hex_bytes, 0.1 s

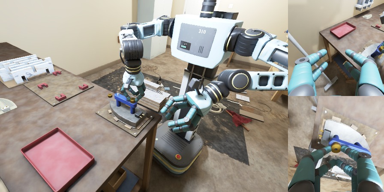R -26 367 530, 3 99 12, -97 0 24, 18, tips 18 -17 130, 19 18 131, -19 4 126, -19 -6 126. L 102 312 328, -79 57 -21, -26 0 97, 44, tips 19 30 131, 19 -30 131, -19 -30 131, -19 30 131. Base. Camera 491, 3 57 82, 100 -5 0

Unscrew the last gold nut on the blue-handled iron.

8028347FE7A0804569F8A8007F280E8008138138008198128007E98128008008008008008009BF800800800800800800800800800800800800800800800
